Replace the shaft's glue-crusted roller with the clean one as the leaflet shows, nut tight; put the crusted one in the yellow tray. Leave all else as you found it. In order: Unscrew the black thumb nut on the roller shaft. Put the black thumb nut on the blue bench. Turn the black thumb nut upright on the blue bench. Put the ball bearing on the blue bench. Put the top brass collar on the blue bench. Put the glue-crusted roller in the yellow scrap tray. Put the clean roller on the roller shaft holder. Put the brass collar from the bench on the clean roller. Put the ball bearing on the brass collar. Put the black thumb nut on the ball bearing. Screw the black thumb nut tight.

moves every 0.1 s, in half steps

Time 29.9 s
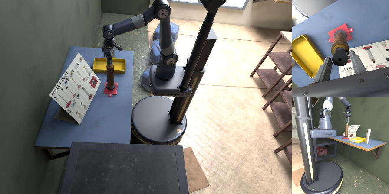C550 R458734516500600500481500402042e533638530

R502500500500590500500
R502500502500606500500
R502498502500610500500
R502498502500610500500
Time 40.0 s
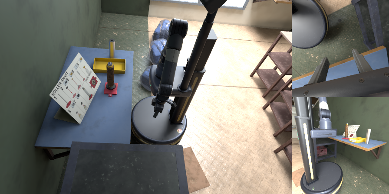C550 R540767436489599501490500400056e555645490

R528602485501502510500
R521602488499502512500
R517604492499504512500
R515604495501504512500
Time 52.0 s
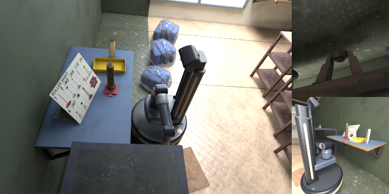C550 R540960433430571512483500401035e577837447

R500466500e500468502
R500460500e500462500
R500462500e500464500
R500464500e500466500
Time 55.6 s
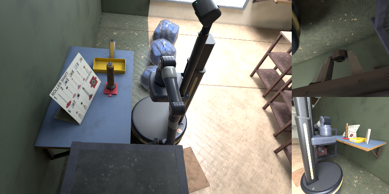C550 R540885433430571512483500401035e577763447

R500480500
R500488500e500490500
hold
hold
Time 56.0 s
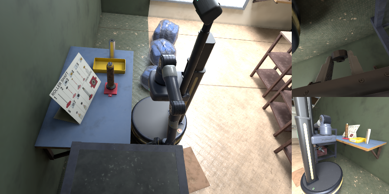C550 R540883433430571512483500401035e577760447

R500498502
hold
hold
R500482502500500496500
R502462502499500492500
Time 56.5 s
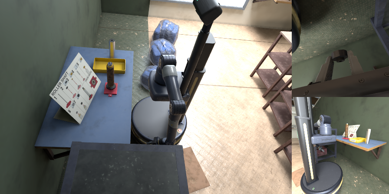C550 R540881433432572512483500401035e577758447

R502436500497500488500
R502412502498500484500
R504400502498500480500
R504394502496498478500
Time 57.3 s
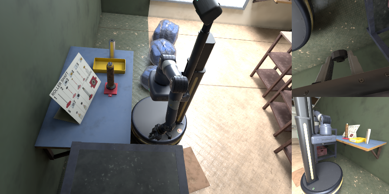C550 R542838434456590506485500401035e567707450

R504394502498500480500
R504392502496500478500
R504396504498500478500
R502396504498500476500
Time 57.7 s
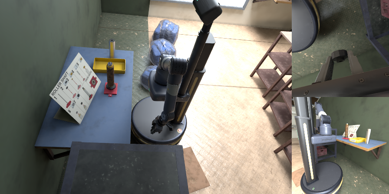C550 R542815434472596504486500401035e561684463

R493394505497502474500
R481398508497506474500
R465410509495512471500
R451426511495514469500
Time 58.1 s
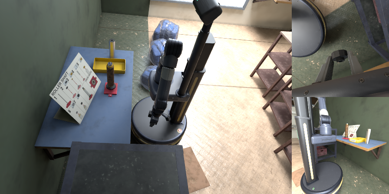C550 R538796436489599502481499402035e552667480

R436442514493518469500
R426456515493522469500
R420472516491522473500
R414484516490524475500
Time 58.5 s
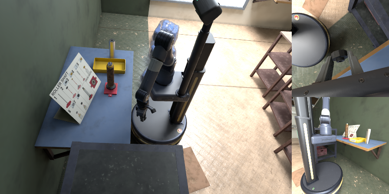C550 R520786439514599494464499407035e540663490

R410492517490524475500
R404496517488524475500
R402496517486524477500
R402496517486524479500
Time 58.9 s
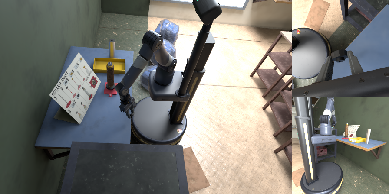C550 R499785443530593481447500415035e524667494

R400496516484522478500
R402500515484522478500
R408510513482520476500
R418524512480516476500
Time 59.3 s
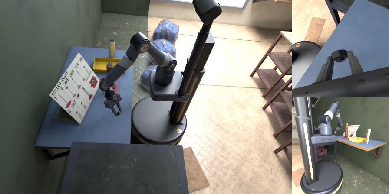C550 R478786446542583464435500424035e507677498

R445548509478512476500
R472566503478508478500
R490558501485504487500
R498540502493502493500
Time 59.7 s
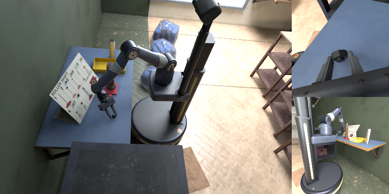C550 R472799446551571452431500427035e492692500

R504524500496500498500
R502516500
R502508502
R502502502500500500521
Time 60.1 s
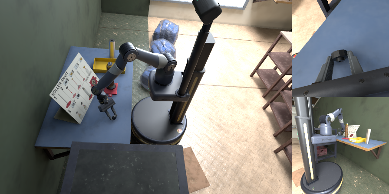C550 R472802446552570451432500427035e490696499

R502500502
hold
hold
hold
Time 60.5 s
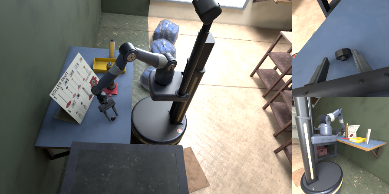C550 R472802446552571451432500427056e490696499

hold
hold
hold
hold
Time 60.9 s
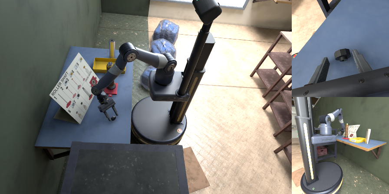C550 R472802446552571451432500427056e490696499

R502498500509500509500
R502496498518500520500
R503496494522500524500
R502496496524500524500
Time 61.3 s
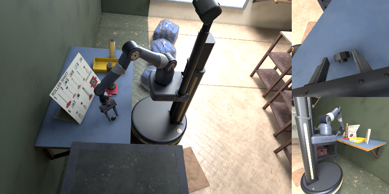C550 R472802445543581460431500427056e495691497

R500494496524500524500
R500494496524498526500
R500494498525498529500
R500494498526500527497
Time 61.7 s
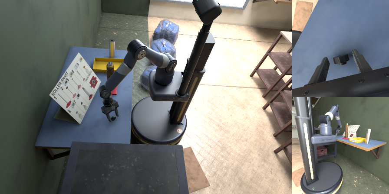C550 R472801444523595479432500427056e503684492

R500496500524500526500
R500500502524500526500
R500500504524500526500
R500500502524500526500
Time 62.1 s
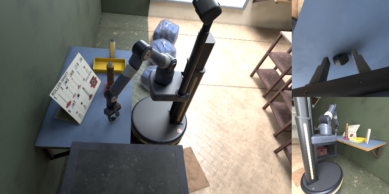C550 R472801444504600496432500427053e510681487

R500500502524500526500
R500500504526500525497
R500500504526500527500
R500500504524500526500
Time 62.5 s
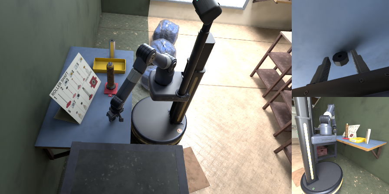C550 R471801444485598514432500427050e516682481

R500498504524500526500
R498498502526500527500
R500500502526500527500
R500502504524500526500
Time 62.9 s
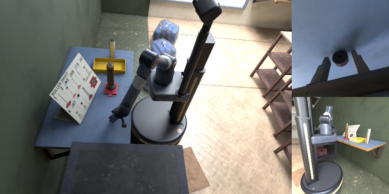C550 R471801445466589532432500427050e521686474

R500502504524498526500
R498500504524500526500
R500500502522500524500
R500498500520500520500
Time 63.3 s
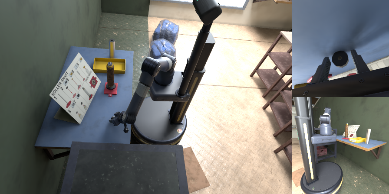C550 R471802445451574546432500427050e525692466

R500498502513500513500
hold
hold
R502500502500500500460
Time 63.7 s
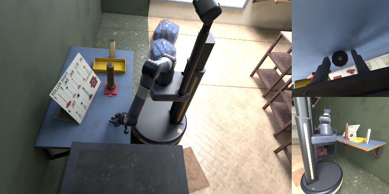C550 R471802445448570548432500427050e526695464

R502500502500500500460
R502498502500500500460
R500498502498500500463
hold
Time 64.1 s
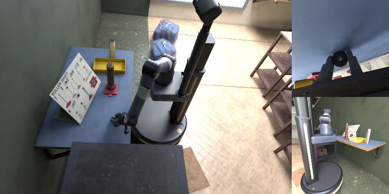C550 R471802445448571548432499427032e526695464

R502498502500500500500
hold
hold
hold
R500494500491500489500
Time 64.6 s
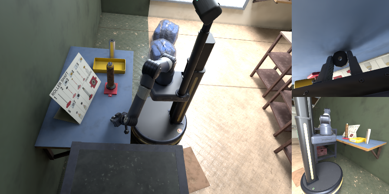C550 R471802445448571548432500427032e526695464

R500488500482500480500
R500486502476500476500
R502490500474500473500
R502496500473500471500
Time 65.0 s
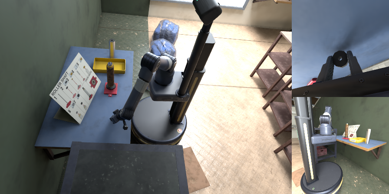C550 R471800445462585535432500427032e523687472

R502502500473500471500
R502502500475500471500
R502502498475500471500
R504502498473500471500
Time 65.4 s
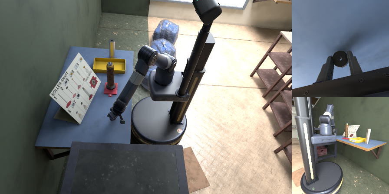C550 R471801444481597518432500427032e518682479

R504500500472502473500
R502500500472502473500
R502500498475500471500
R502498498475500471500
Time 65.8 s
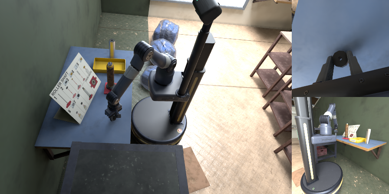C550 R472801444502600498432500427032e512681486

R504498500473500471500
R504498500472500473500
R502496498474500473500
R502496498475500471500
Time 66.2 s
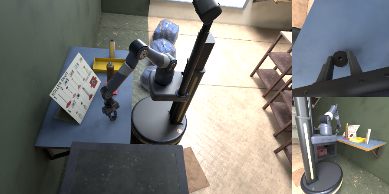C550 R472801444523595478432500427032e505683491

R504496500473500471500
R502494500472500473500
R502496500475500471500
R502500500474500473500
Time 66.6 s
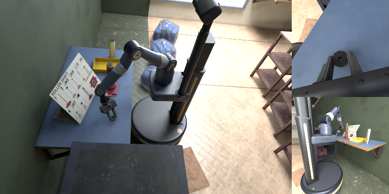C550 R472800443542582461432500427032e496690496

R502504502476500478500
R502508502485500485500
R502510502493500491500
R502506502
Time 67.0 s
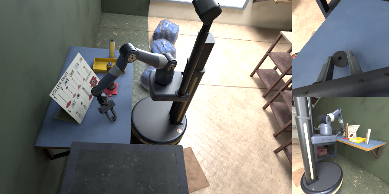C550 R472802443552571452432500427032e491697497

R500502502500500500518
hold
hold
hold
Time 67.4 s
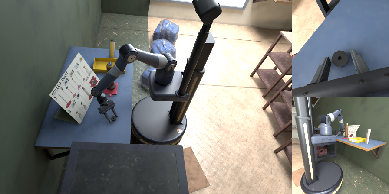C550 R472803443552571452432500427050e491697497

hold
hold
R502482502502506502500
R500462500504514504500
R498434500507522507500
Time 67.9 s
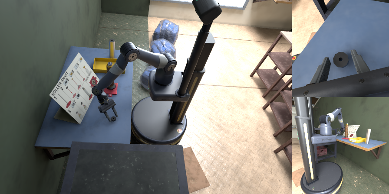C550 R472799443548572450428500430050e493693498

R496414502511528509500
R496406504513532509500
R496408504513532509500
R495412508513532509500
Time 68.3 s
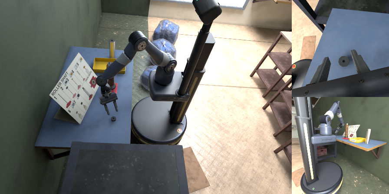C550 R471780443531580448414500449050e506675504

R495418514513532507500
R492422517514534505500
R492426519514534505500
R493432525514534503500
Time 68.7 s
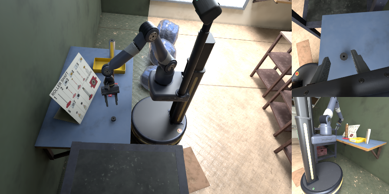C550 R469763447514586451404500473050e520662510

R491436529514534503500
R493442531514532501500
R493446533514534499500
R492448537514534499500
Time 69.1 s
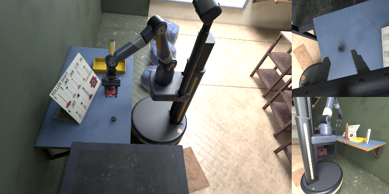C550 R467750453501591458400500499050e530656516

R492454541514534499497
R492458545514536499497
R491460547512536497500
R493464550512534497500
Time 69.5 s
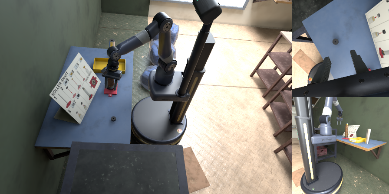C550 R465740463492595468403500525047e537653521

R493468552512534497500
R493472554513534495500
R491474555511536495500
R491476555511536495500
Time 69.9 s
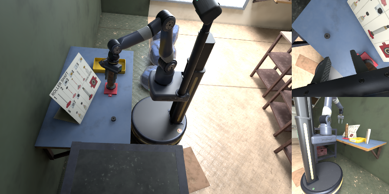C550 R464734474488597479413500550047e542651524

R492480558511534493500
R494484560509534493500
R494486560507536493500
R494488560507536493500
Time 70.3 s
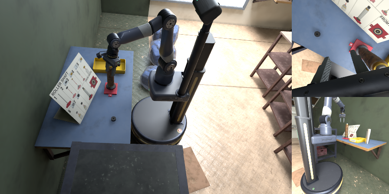C550 R462730487489599489430500571047e543651527

R492490562507536493500
R492492564507536493500
R494494564507534493500
R496496564507536491500
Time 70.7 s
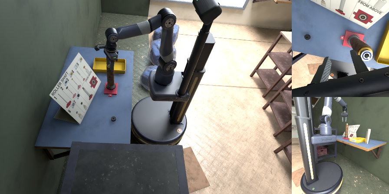C550 R460729500493600496452500588047e543651529

R494498564505536490500
R492506564503534492500
R494514558503532492497
R498530540503522494497
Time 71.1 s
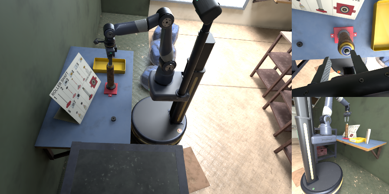C550 R459730514499600499476500597044e540651530

R500542522502512496500
R501542508
R502534502
R500518500
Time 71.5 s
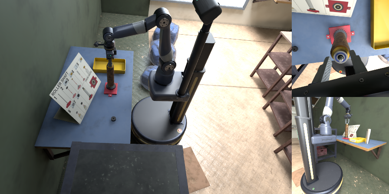C550 R459739516501600500482500598044e537652530

R500506502
hold
R502498502500500502460
R502500500500500502460
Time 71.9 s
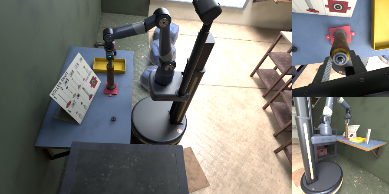C550 R459739517500600500482500598039e537652530

R502500500500500500461
hold
hold
hold
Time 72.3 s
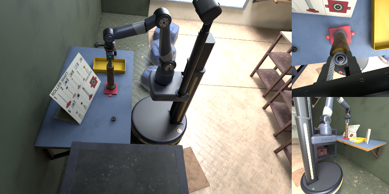C550 R459740516500600501482499598030e537652530

R500482500
R500464500
R502446500
R507438495500498500500
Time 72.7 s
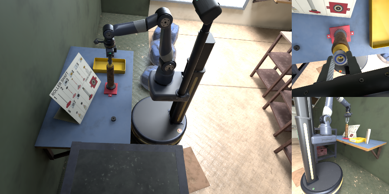C550 R459733516500600501482499598030e539651531

R521450474500492500500
R535472451500484500500
R547500432500478500500
R556520421498474500500
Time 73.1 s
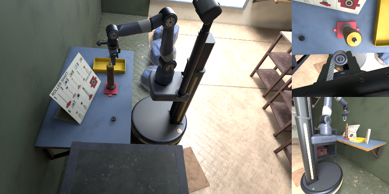C550 R467727504500600501469499595030e544650530

R556544421498472500500
R549564430498474500500
R540580444498480498500
R533592455500484498500
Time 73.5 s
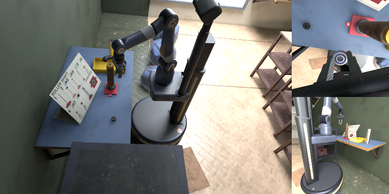C550 R477742489500600501453500588030e545650526

R525598466500488500500
R520604476498490500500
R514604483498494500500
R511608487498496502500
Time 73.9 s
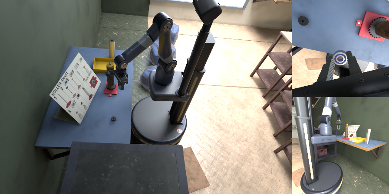C550 R480766484500600501447500585030e537653520

R507608493500496502500
R504604498
R502606500
R502604500
